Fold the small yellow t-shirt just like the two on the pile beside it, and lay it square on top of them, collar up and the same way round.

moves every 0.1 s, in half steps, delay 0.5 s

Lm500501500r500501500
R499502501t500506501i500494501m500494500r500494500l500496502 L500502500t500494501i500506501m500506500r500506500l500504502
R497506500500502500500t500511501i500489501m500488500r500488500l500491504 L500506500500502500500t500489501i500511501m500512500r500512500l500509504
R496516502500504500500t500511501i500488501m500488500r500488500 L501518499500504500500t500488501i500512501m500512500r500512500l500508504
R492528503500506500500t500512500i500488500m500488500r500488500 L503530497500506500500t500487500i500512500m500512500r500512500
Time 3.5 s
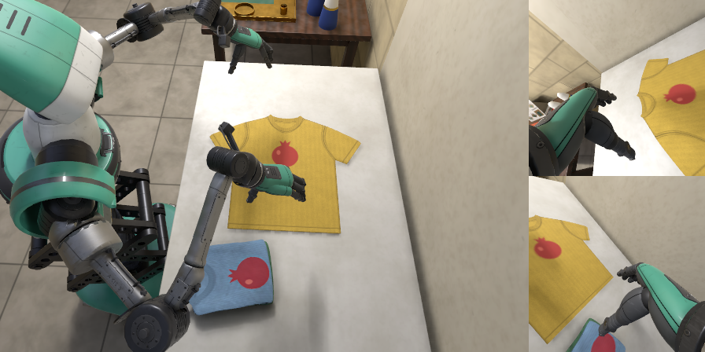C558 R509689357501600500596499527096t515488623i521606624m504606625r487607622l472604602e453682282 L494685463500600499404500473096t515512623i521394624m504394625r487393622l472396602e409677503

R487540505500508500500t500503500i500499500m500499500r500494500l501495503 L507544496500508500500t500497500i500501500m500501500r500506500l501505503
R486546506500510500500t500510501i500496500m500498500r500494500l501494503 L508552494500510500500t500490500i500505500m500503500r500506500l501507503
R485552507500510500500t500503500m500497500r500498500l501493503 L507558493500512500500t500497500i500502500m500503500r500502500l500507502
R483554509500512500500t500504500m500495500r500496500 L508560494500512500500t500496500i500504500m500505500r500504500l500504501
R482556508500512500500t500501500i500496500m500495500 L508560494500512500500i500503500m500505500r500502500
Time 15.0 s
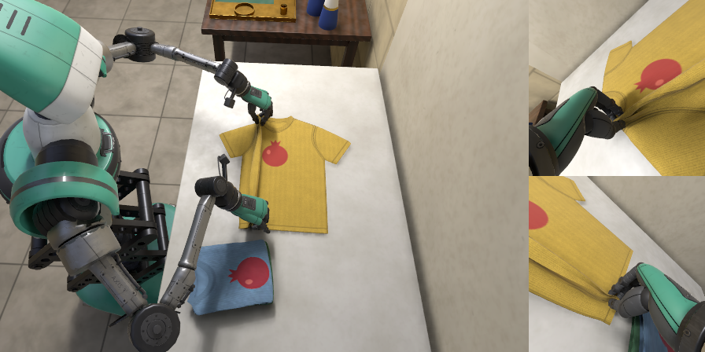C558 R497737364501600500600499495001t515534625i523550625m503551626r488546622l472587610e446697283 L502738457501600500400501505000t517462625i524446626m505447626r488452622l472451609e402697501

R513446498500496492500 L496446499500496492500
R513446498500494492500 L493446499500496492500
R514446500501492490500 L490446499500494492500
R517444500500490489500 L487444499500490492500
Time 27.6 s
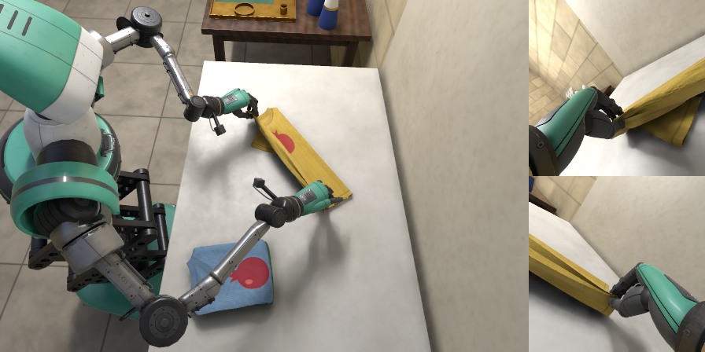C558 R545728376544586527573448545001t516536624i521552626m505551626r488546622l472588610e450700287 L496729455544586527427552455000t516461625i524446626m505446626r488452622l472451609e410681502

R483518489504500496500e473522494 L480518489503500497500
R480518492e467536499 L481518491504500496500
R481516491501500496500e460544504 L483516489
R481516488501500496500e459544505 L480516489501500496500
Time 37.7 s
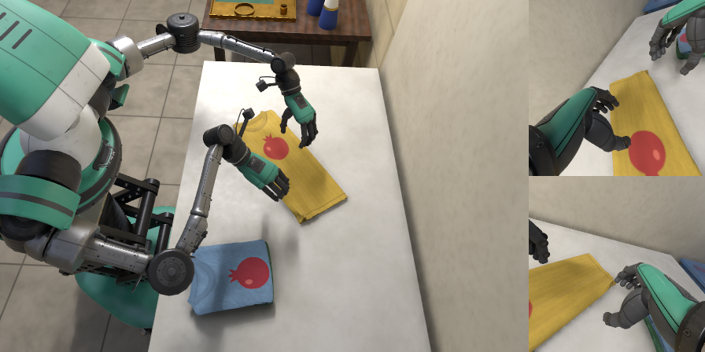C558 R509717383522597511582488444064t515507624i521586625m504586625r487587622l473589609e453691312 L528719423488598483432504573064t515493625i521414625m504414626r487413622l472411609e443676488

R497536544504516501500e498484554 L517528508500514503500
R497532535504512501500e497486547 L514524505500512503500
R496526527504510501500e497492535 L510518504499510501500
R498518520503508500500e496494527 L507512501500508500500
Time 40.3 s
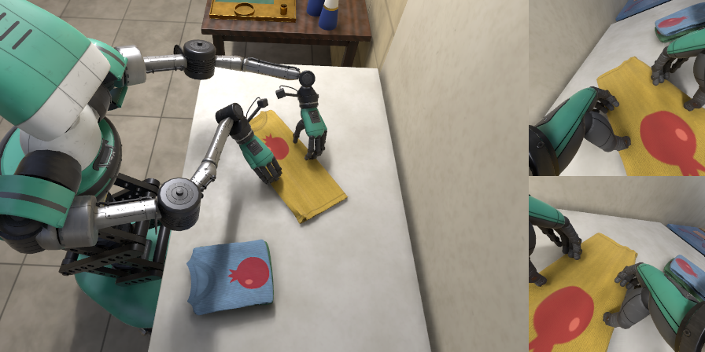C558 R508739410525596510558494419064t515507624i521586625m504586625r487587622l473589609e454683346 L535739426480596483453506588064t515493625i521414625m504414626r487413622l472411609e454685469

R500502500 L499502499
R500504500 L499506499
R500506500 L499508499
R501506501 L499508499
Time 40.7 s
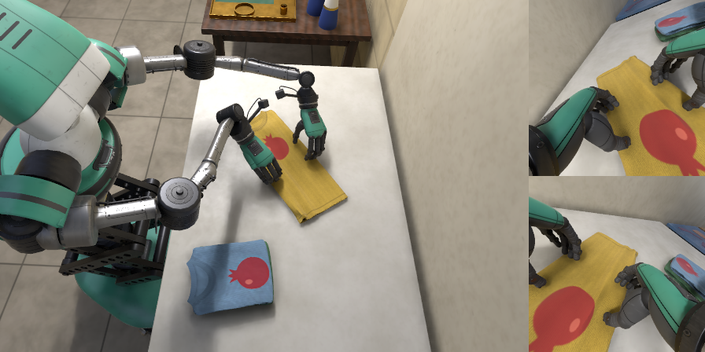C558 R509739410525596510558494418064t515507624i521586625m504586625r487587622l473589609e454683346 L535740426480596483453506588064t515493625i521414625m504414626r487413622l472411609e454685469

R501506501 L499506499
R501506501 L499506499
R500506500 L499506499
L499508499
L499508499
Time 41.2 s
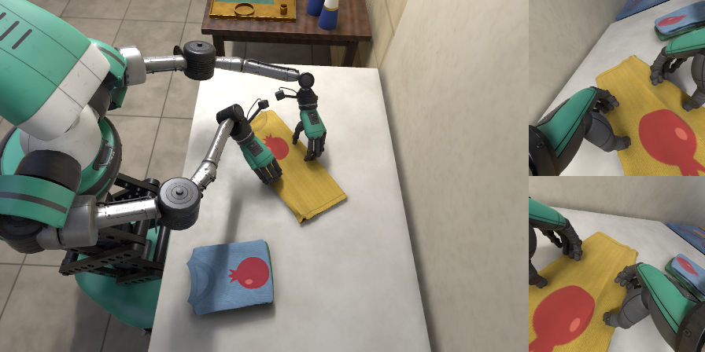C558 R509740410525596510558494419064t515507624i521586625m504586625r487587622l473589609e454684346 L535741426480596483453506588064t515493625i521414625m504414626r487413622l472411609e454686469

R503506500 L499508499
Rt500499501 Lm500500499
L499508499t501500500
hold
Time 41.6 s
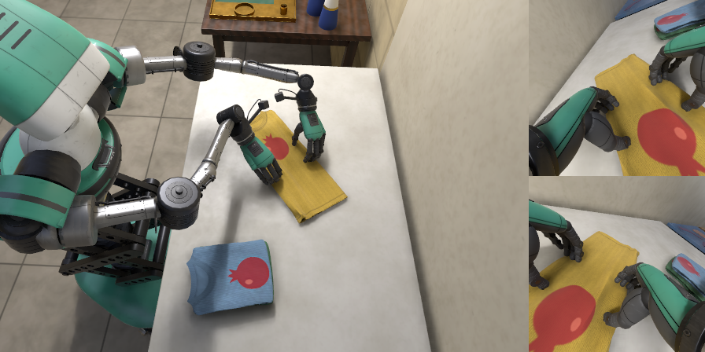C558 R509741410525596510558494419064t515508624i521586625m504586625r487587622l473589609e454684347 L535742426480597483453506588064t515493625i521414625m504414626r487413622l472411609e454686469

L500508500m499500500
Rt501499500m500500501
hold
hold
Rt500501500i500497500m500497500r500498500l500498500 Lt501497500i500503500m500502501r500502500l500501500
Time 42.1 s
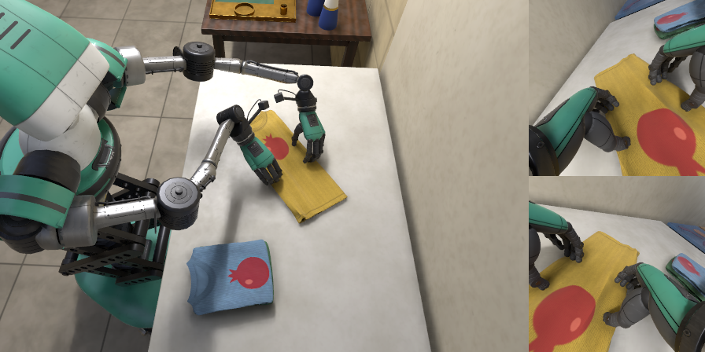C558 R509741410525596511558494419064t515507625i521586625m504586625r487587622l473589609e454684346 L534742426480597483453506588064t514493624i521414625m504414625r487413622l472411609e454686469

Rt500504500i500494500m500495500r500496500l500496500 Lt501495500i500505500m500505500r500504500l500504500
Rl500496500 Li500505500r500504500
Ri500495500m500495500r500495500l500496500 L500510500t500495500i500505500m500505500r500505500l500504500
Rt500504500i500495500m500494500r500495500l500496500 Lt500494500i500505500m500505500r500505500l500504500
R503508500t500504500i500495500r500495500l500496500 Li500505500r500505500l500504500
Rt500505500i500495500m500494500r500495500l500496500 Li500505500m500505500r500505500l500504500
Ri500495500m500494500r500494500l500496500 Lt499495500i500505500m500505500r500505500l500504500
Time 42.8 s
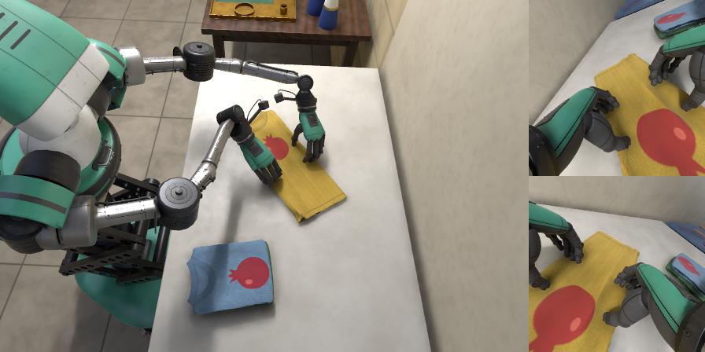C558 R509741410525596511558494419060t515508625i521582625m504583626r488584622l473585609e454684346 L534742426480597483453505588060t515492624i521417625m504417625r487416622l473414610e454686469

Rt500505500i500496500m500494500r500494499l500496500 Lt499495500i500505500r500506500l500504500
Rt500505500i500496500m500494500r500494499l500496500 Lt499495500i500505500m500504500r500506500l500504500
Rt499506500i500496500m500494500r500494500l500496500 Lt499494500i500505500m500504500r500506500l500504500
Rt499506500i500496500m500494500l500496500 Li500505500m500504500r500506500l500504500
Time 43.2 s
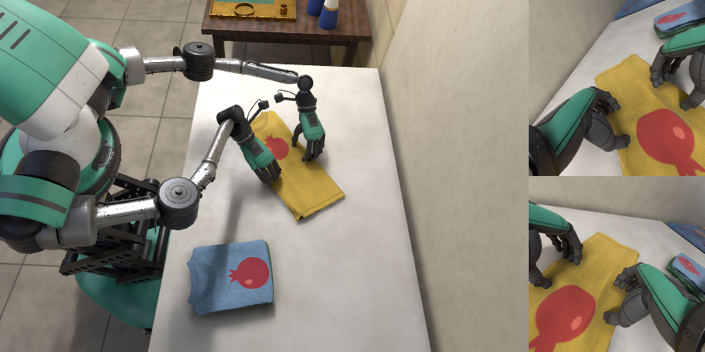C558 R509741410525596511558494419052t515510624i521575625m504578626r488578622l473580609e454684347 L534742426480597483453506588051t516489624i521424625m504422625r487422622l473420609e454687469

Rt499506500i500496500m500494500r500495500l500496500 Lt499494500i500505500m500504500r500506499l500504500
Rt499506500i500496500m500494500r500495500l500496500 Lt499494500i500505500m500504501r500506499l500504500
Rt499506500i500496500m500494500r500495500l500495500 Lt499494500i500505500m500504501r500506500l500504500
Rt499507500i500496500m500495500r500495500l500495500 Lt499494500i500505500m500504501r500505500l500505500
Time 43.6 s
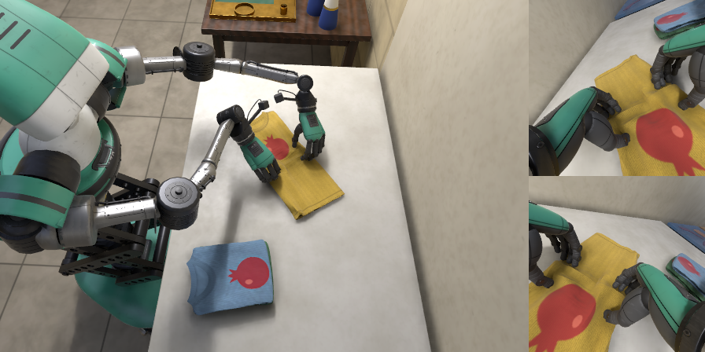C558 R509741410525596510558494419045t516512625i521571625m504573626r488571621l473575609e454684347 L534742425480597483453506588044t516487624i521429625m504426625r487427622l473424609e454687469

Rt499507500i500496500m500495500r500495500l500495500 Lt499494500i500505500m500505500r500505500l500505500
Rt499507500i500495500m500495500r500495500l500495500 L499512501500500500500t499494500i500505500m500505500r500506500l500505500
Rt499507500i500495500m500495500r500495500l500494500 Lt499494500i500506500m500505500r500505500l500506500
Rt499508499i500495500m500495500r500495500l500494500 L499510501t499493500i500506500m500504501r500505500l500506500
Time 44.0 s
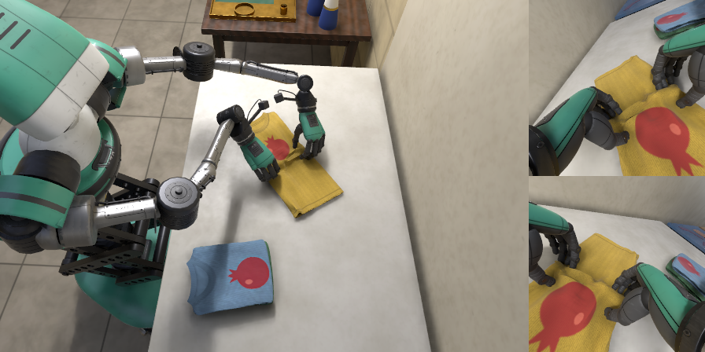C558 R509741410525596510558494418035t516517625i521566625m504567625r488565622l472570609e454684347 L534742425480597483453506588035t516483624i521435625m504431625r487434621l472429609e454687469

Rt499508499i500495500m500495500r500495500l500494500 Lt499493500i500506500m500504501r500506500l500506500
Rt499508499i500495500m500495500r500494500l500494500 L501510501t499492499i500507499m500505500r500506500l500506500
Ri500495500m499498500r500494500l500494500 Lt499492499i500507499m500505500r500506500l500506500
R500510503t499506500i500494500m499501500r500494500l500494500 Lt499492500i500507499m500505500r500506499l500506500
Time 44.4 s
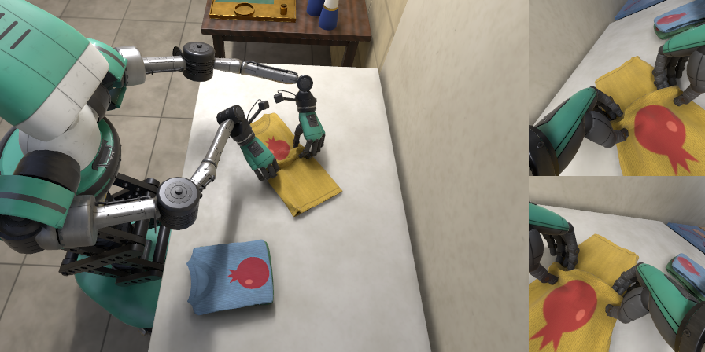C558 R509741410525596510558494418024t516523625i521560625m504561625r488559622l472564609e454684347 L534742425481597483453506588025t516478625i521441626m504437625r487440622l472435609e454687469

Rt499507500i500494499r500495500l501494500 Lm500505500r500506500l500506500
R499508501t499507499i500493498 Lt499498499m500505500l501506500
Rt500509498m500499500r500498499 Lm500506500
Rt501521493i499488496m501495499r501497498 Lt500493498i499501499m500501499
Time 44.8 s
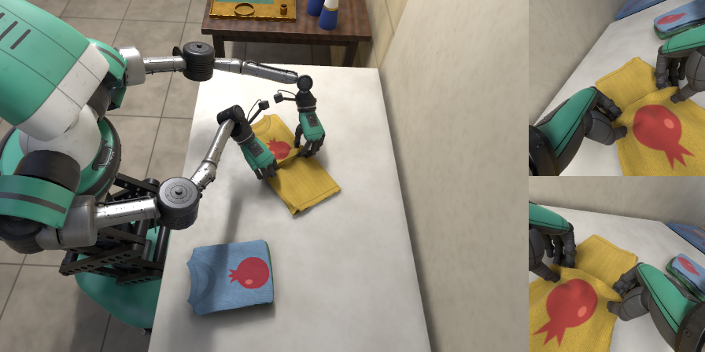C558 R509741410525596510558494418012t516529625i521555626m505557625r487553622l472556610e454684347 L534742425481597483453506588013t516473625i521447626m504442625r487447622l472443610e454687469

Rt503531487i498483492m501492497r501496498 Lt501480495i499507497m500502498
Rt503534485i497480491m501492497 Lt502469491i498512495m500504497
R501508501r501496498 Lt504464485i498518492m500508496
Rm500493497
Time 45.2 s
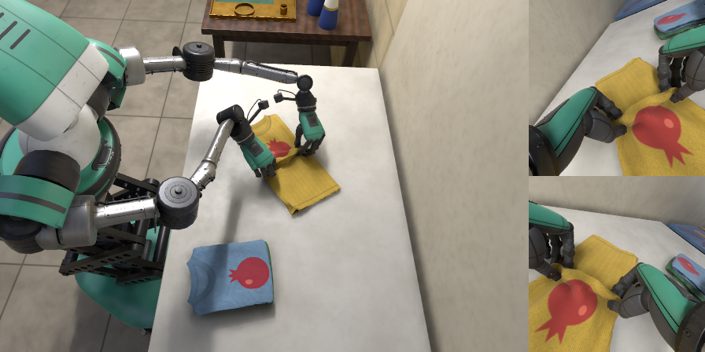C558 R509741410525596510558494419009t516531625i521552626m504557625r487548623l473550610e454684347 L535742425481597483453506588008t515471625i522450626m504447626r487453622l472450610e454687469

Rt503533485 Lt504467485i499520491
R501510501t503534485i496480491m500492497
Lt504467485
R501508501 Lt504466485
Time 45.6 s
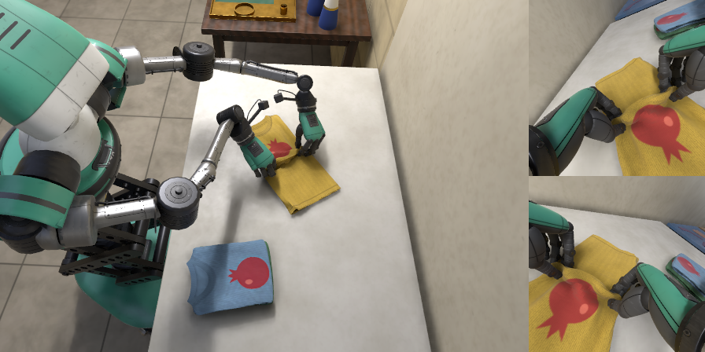C558 R509741410525596510558494418004t516534625i522552626m505554624r488547622l473549610e454684347 L534742425481597483453506588004t515467625i521448626m504447625r487453622l473452610e454687469

Rt503535485i496480491
Lm502509496
Rm500492497 Li498521491
Lm501509496
hold
Rm501491496 Lm500510496
Rt503536484 Lt503465484
hold
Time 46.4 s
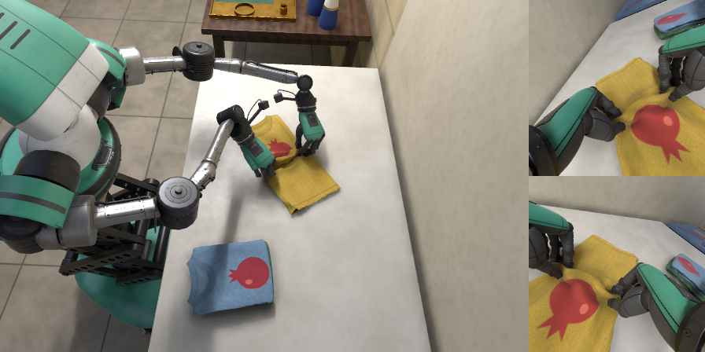C558 R509741410525596510558494418004t517533625i523550626m504554625r488547621l473549610e454684347 L534742425481597483453506588003t515466625i521448626m504447625r487453622l473452610e454687469

Lt503464484i496520491
hold
hold
R501508501
hold
hold
hold
L499510501
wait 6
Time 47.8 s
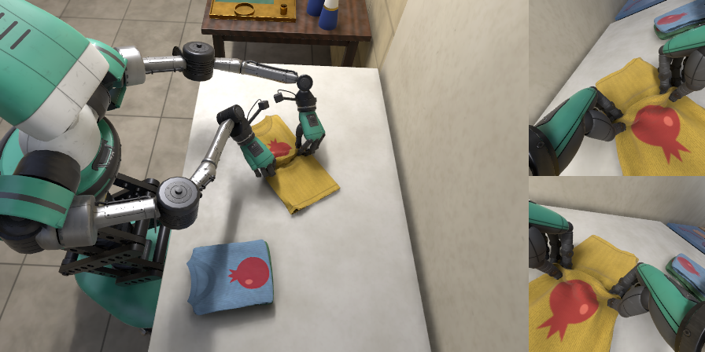C558 R509741410525596510558494418004t517533625i523550626m505554625r488547621l473549610e454684347 L534742425481597483453506588003t516466625i522450626m504448626r487453622l473452610e454687469

R501508501499500501500 L499508501
R501504501 L499504501500500503500
R500496500500500503500 L501498501
R500488500 L501488501
R500476500 L500476500
R499466499 L500464500m501510495
R499458499 L499458501
R499456499 L500456503
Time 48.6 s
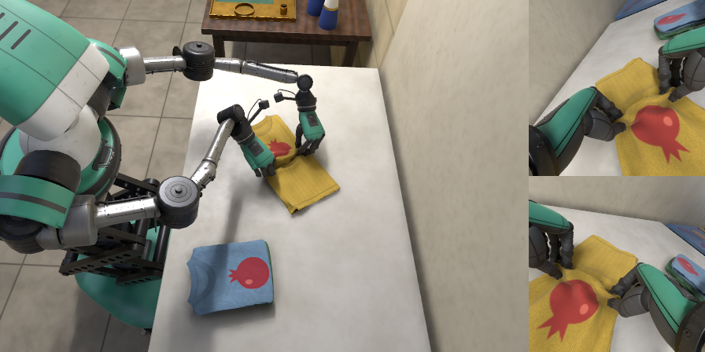C558 R509740410524597509558493419004t517534625i523550626m505554625r488546621l473549610e454684347 L534742426480596483453506588003t516466625i522450626m504448626r487453622l473452610e454687470

R499454499 L501456501
R500454500 L501454499
R500456500 L499456499
R500456500 L500454500
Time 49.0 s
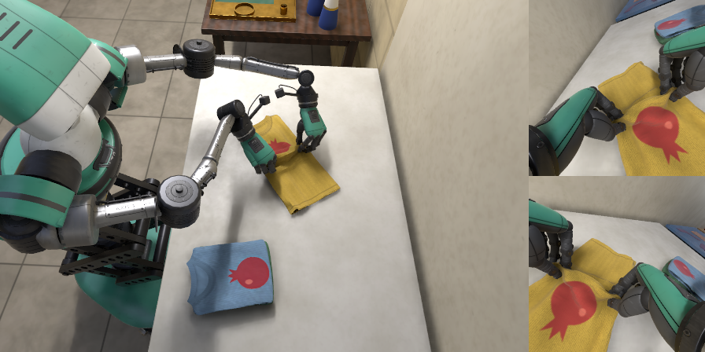C558 R509735410524597510558494418003t517534625i523550626m505553625r488546621l473549610e455681346 L535736426480596483453506588003t516466625i522450626m505448626r487453622l473452610e454685470

R500454500e503464500 L499454501
R499454499e503462500 L500454500
R499454499 L500454500
R500454497 L499456499
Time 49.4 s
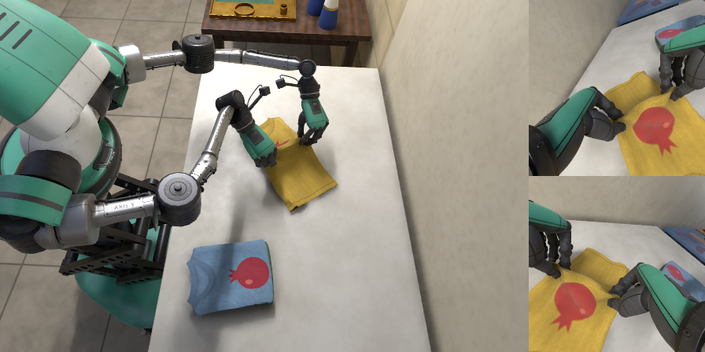C558 R509725410524597510558494418003t517534625i523550626m505553625r488546621l473549610e456677345 L535727426480596483453506588003t516466625i522450626m506448626r487453622l473452610e454682472

R501454499e500468497 L499454499e501474501
R500454497e498460496 L499454499
R497454497e497460494 L499454499
R497456497501498501500e498462496 L497458497501498501500
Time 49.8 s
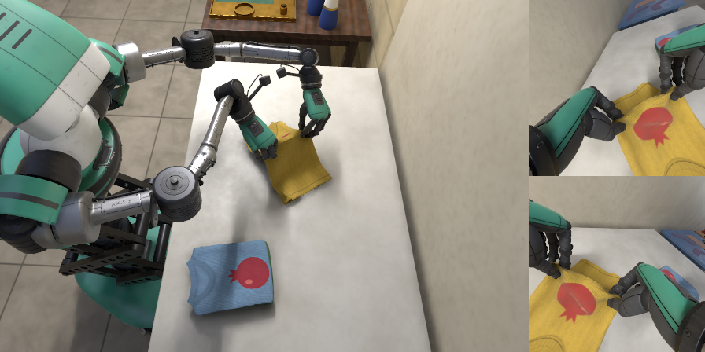C558 R509716410524597510558494418003t517534625i523550626m505553625r488546621l473549610e456670345 L535718426480596483453506588003t516466625i522450626m506448626r487453622l473452610e454678472

R499456499e496462493 L497458497
R498458496e496466493 L497458497
R498460493501498501500 L497458494500498500500
R497462489501496501500e498472484 L494462492501496501500
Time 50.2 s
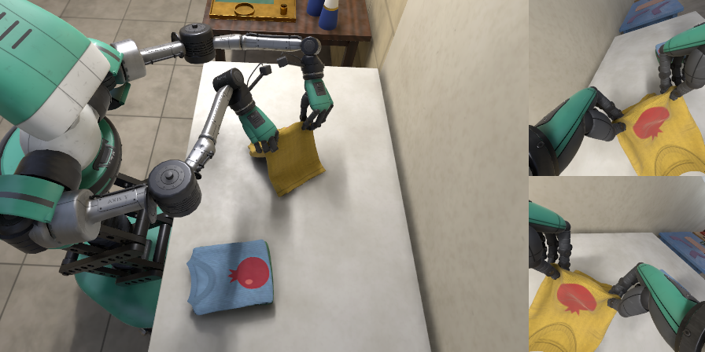C558 R509707409524597510558494418003t517534625i523550626m505553625r488546621l473549610e456664344 L535708426480596483453506588003t516466625i522450626m506448626r487453622l473452610e455673473

R495462482503494500500e498462473 L490462488503496503500
R494462478501494501500 L488462483503494503500
R491464472503492503500 L485466478501492501500
R491464469503492503500e497472453 L484466476501490501500
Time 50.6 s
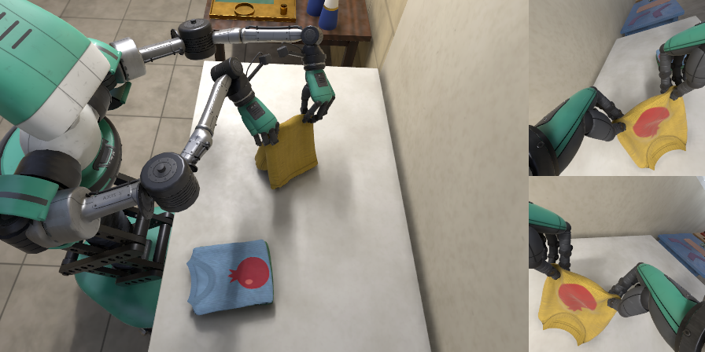C558 R508697408523597511559495419003t517534625i523550626m505553625r488546621l473549610e455655343 L535698425480596483452505587003t516466625i522450626m506448626r487453622l473452610e455668472

R491468466503492503500e492462454 L484468476503490503500e497494506
R491472469503492503500e489460456 L482472478503492503500e493488507
R491476475503492503500e489468462 L485480481503494503500
R494482480501494501500e491476472 L490482485501494501500
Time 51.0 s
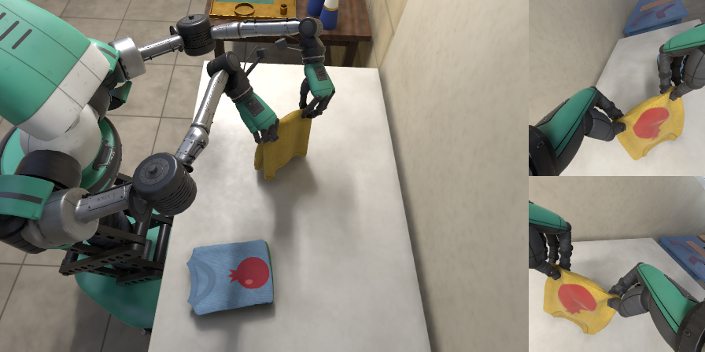C558 R507690405522597513562496421003t517534625i523550626m505553625r488546621l473549610e455649338 L533692422479596484448503586003t516467625i522450626m506448626r487453622l473452610e455666473

R495490487501496501500 L494490489501496501500
R498494493 L497494494
hold
hold
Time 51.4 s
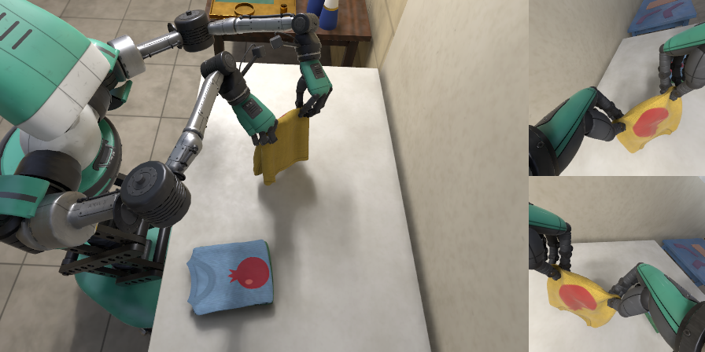C558 R505684398519597517567499425003t517534625i523550626m505553625r488546621l473549610e454642329 L529685418479596484443501582003t515467625i522450626m506448626r487453622l473452610e453664475

hold
hold
hold
hold
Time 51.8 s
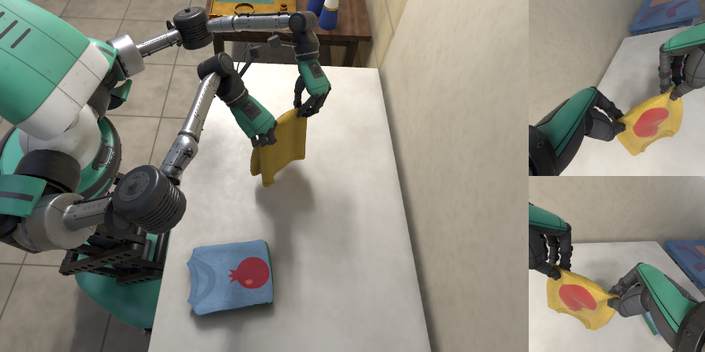C558 R505682396518597518568500427003t517534625i523550626m505553625r488546621l473549610e453639325 L528683416478596485441499581003t515467625i522450626m506448626r487453622l473452610e453662475

hold
hold
hold
hold
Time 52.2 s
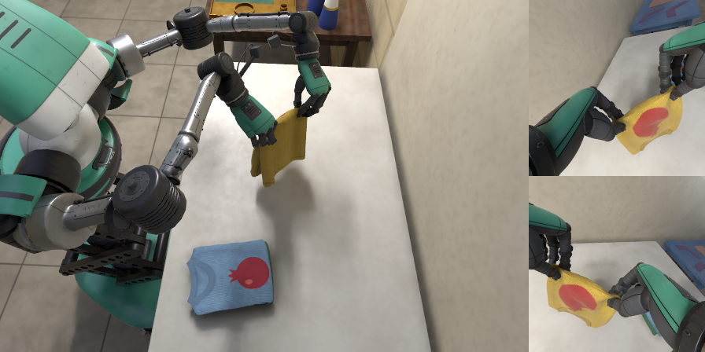C558 R505682396518597518568500427003t517534625i523550626m505553625r488546621l473549610e453639325 L528683416478596485441500581003t515467625i522450626m506448626r487453622l473452610e453662475

hold
hold
hold
hold
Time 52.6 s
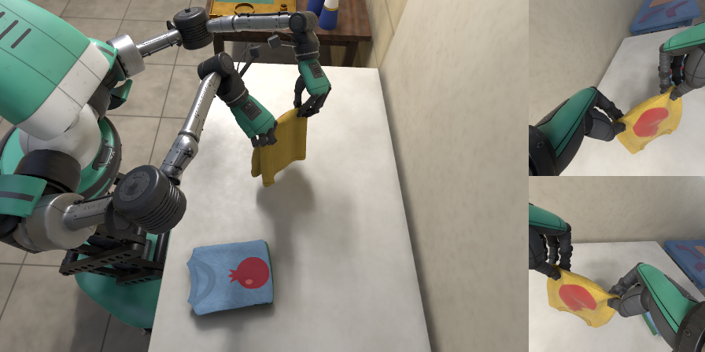C558 R505682396518597518568500427003t517534625i523550626m505553625r488546621l473549610e453639325 L528683416478596485441500581003t515467625i522450626m506448626r487453622l473452610e453662475

R497498494500498500500 L496498499501498499500
R496498493 L494496497500496497500
R494496489500496500500 L493496493
R493496487 L490496490500498500500
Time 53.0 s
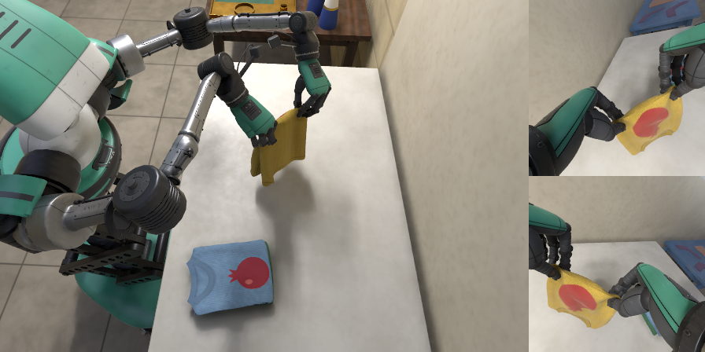C558 R505682396518597518568500427003t517534625i523550626m505553625r488546621l473549610e453639325 L528683416478596485441500581003t515467625i522450626m506448626r487453622l473452610e453662475

R490496482500496500500 L487496485501496501500
R487496476500494500500 L483496481501494501500
R482494469500492500500 L477494475500492500500
R479492464501492501500 L471494470500492500500
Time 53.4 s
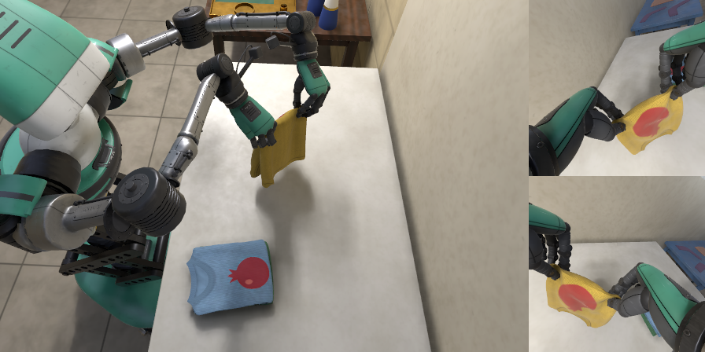C558 R504682395518597518569500428003t517534625i523550626m505553625r488546621l473549610e452639324 L528683415480597484440500580003t515467625i522450626m506448626r487453622l473452610e452662476

R476490455501490501500 L467492465501490501500
R473490450501488501500 L462492458500488503500
R469490443501486501500 L458492454500486503500
R467490439502484504500 L455492452501484501500
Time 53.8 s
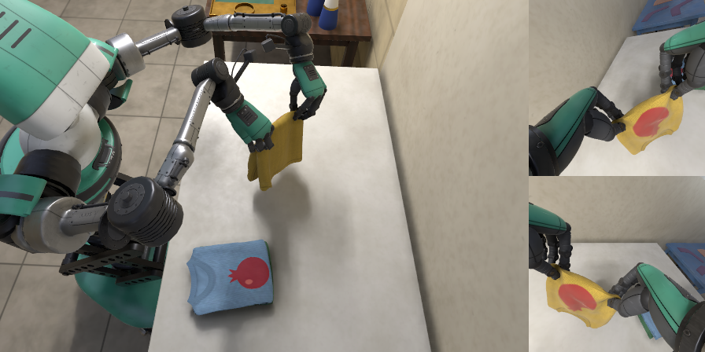C558 R502681391518597519572500431003t517534625i523550626m505553625r488546621l473549610e452639319 L525682412480597484437499578003t515467625i522450626m506448626r487453622l473452610e452662477

R466492437502484504500 L452492449503484503500e494484506
R464492436502484504500 L451492447503484503500e497478500
R464494436500482503500 L448496448502482504500
R467492436501482501500 L448494448501482501500
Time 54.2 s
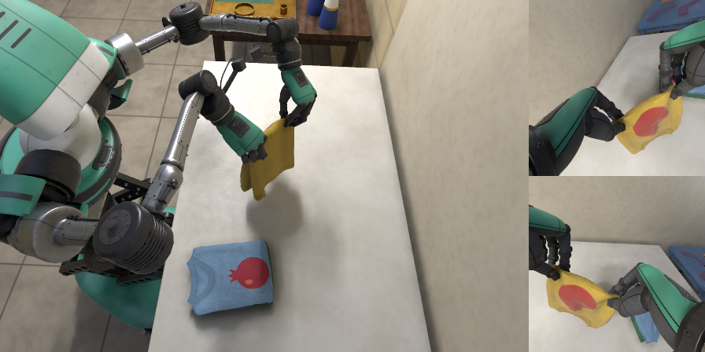C558 R497679382516596521577501436003t517533625i523550626m505553625r488546621l473549610e449638307 L518681404480597483431499573003t515466625i522450626m506448626r487453622l473452610e450662480

R464498436502482504500 L446500449503482503500
R464498436502482504500 L448498448502482504500
R466498437502480504500 L448500448502480504500
R469500437502480504500 L448502448502480504500
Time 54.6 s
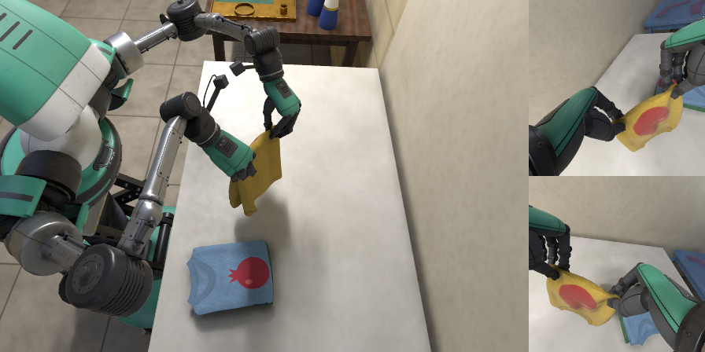C558 R490677368511597524584504446003t517533625i523550626m505553625r488545620l473549610e443641290 L508679393481597482423497564003t515466625i522450626m506448626r487453622l473452610e449659481

R469500437502480504500 L446500449503480503500
R467500436502478504500 L446500449503480503500e512470470
R466498437502478504500 L445500448502478504500e512464464
R467498439502478504500 L445500448502478504500e515470459
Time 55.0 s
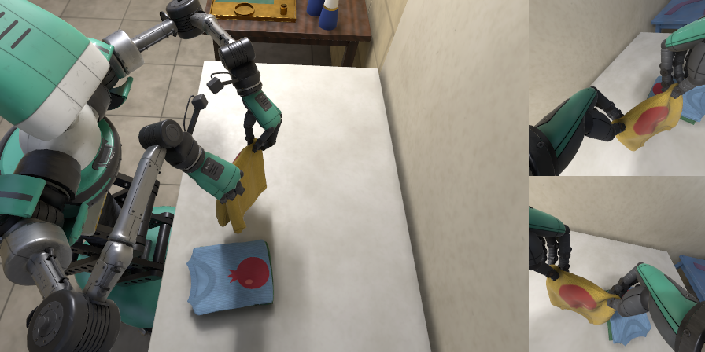C558 R482677355506596526590505457003t518534625i523550626m505553625r488545620l473549610e432645275 L497678382481596481416494553003t514466625i522450626m506448626r487452622l473452610e449656479

R467500441502480504500 L446500449502478504500e516474452
R469500443502480507500 L446502449502480504500e514472450
R466500446502480507500 L446502449502480504500
R466498446502480504500 L445500450502480504500
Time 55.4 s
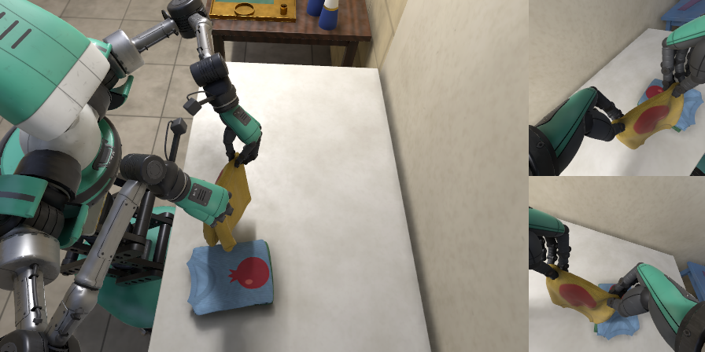C558 R475677342500596527596508472003t518534625i523550626m505552625r488545620l473549610e417652263 L486679371482596479409492540003t514466625i522450626m506448626r487452623l473452610e452651474

R463502449502482504500 L445502453502482504500
R465502450500482506500 L447502455500482506500
R465504453500482506500 L448504456500482506500
R465506456500484506500 L448506456500484503500
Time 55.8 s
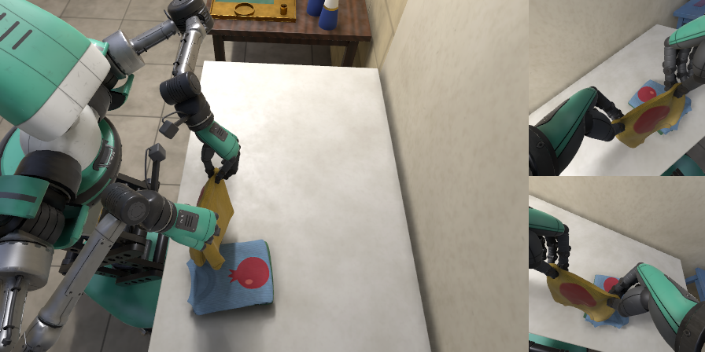C558 R468677329492596528598512486003t518534625i523550626m505552625r488545620l473549610e401659256 L474679360482596477404488526003t513466625i522450626m506448626r487452623l473452610e455645464

R464508457500486506500 L448508456500486503500
R465508458499486504500e458524504 L451508459500486506500e496482441
R468508461499486504500 L454510464500486506500e493482446
R471508467499488504500 L458510468500488503500
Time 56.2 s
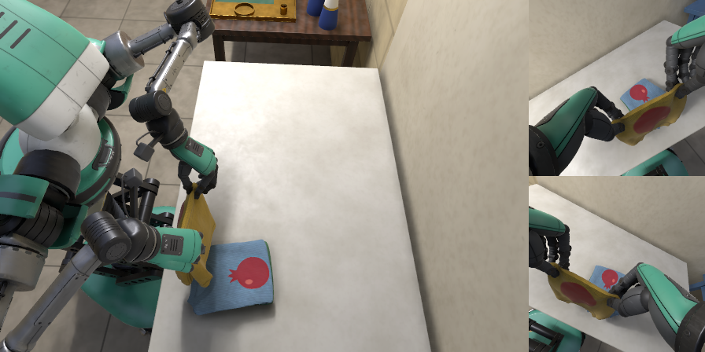C558 R460678319485595527599515500003t518534625i523550626m505552624r488545620l473549610e387664253 L463679350482595475402485513003t513466625i522450625m506447626r487452623l473452610e457640452

R474508472499490504500 L464508471500490503500
R475508477500490506500 L468508475499492504500
R483506481 L474506481497494503500
R487504485500494503500 L480504486499494501500
